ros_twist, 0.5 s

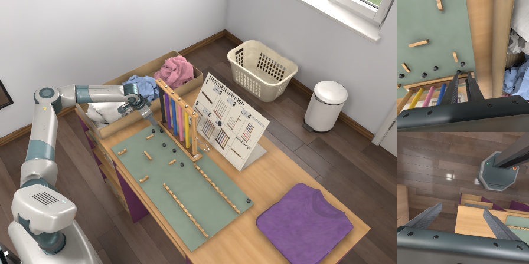R 332 -505 312, 0 0 -100, 0 100 0, 128. L 674 496 102, 32 -2 -95, 7 100 1, 28. Base. Camera 143 -552 1442, 39 49 -78, 79 -62 0

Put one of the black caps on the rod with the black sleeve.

right_twist: {linear: {x: 0.000, y: 0.000, z: 0.000}, angular: {x: 0.00, y: 0.00, z: 0.00}}
right_gripper: {position: 0.128}
left_twist: {linear: {x: 0.001, y: 0.006, z: -0.047}, angular: {x: 0.00, y: -0.01, z: 0.06}}
left_gripper: {position: 0.028}
cmd_vel: {linear: {x: 0.000, y: 0.000}, angular: {z: 0.000}}
